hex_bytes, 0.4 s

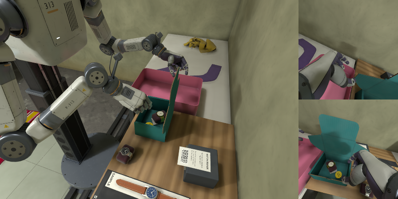R -29 466 494, 19 90 39, 90 -1 -44, 30, tips 15 17 124, 15 81 125, 6 44 74, -10 40 67, -22 39 59. L 158 457 713, 24 58 -78, -96 0 -30, 35, tips 15 -11 124, 15 -78 126, 6 -43 74, -10 -40 66, -22 -39 60. Base. Camera 1443, 0 66 75, 100 -1 0

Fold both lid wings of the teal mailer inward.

4B1A625EF6D8A619C2D7780583D7FB80179A7FA8008007F48008067F08008008007FA80680A800800800BF57FF7DD8018088587F5800800800800800800800800800800800800
